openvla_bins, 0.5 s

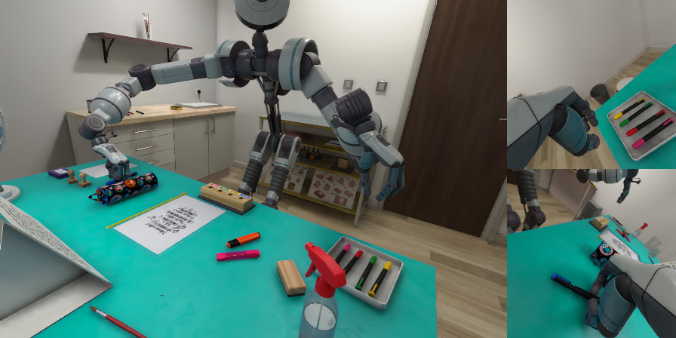R -586 55 1101, -8 95 29, 89 20 -40, 0, tips 24 43 133, 27 70 135, 9 55 78. L 345 64 716, -6 94 34, -73 -27 63, 16, tips 21 -39 154, 34 -76 155, 9 -76 154. Base. Camera 466, 6 -94 -34

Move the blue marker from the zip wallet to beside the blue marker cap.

134 124 142 128 128 128 1 128 128 128 128 128 128 128 128 128 128 128 128 128 128 128 35 128 128 128 128 128 128 128 128 128 128 128 128
